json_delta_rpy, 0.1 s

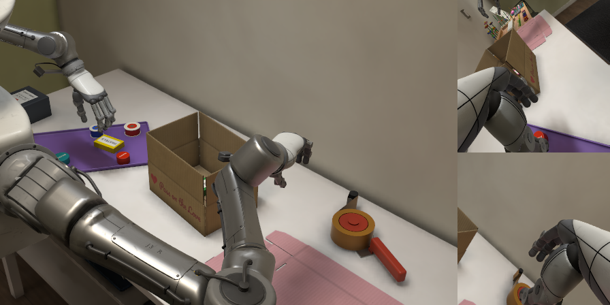R 608 -292 273, 40 15 -91, 85 31 42, 54, tips 13 16 134, 25 85 135, 6 86 135, -12 87 131. L 448 328 166, 3 -1 -100, -24 97 -2, 62, tips 12 -11 134, 25 -90 135, 7 -90 135, -11 -90 131. Base. Camera -207 -1058 1046, 54 64 -55, 77 -64 1

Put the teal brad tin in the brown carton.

{"left": {"position": {"x": -11.6, "y": 22.2, "z": -12.8}, "rotation": {"roll": 0.5, "pitch": 0.6, "yaw": 1.0}}}
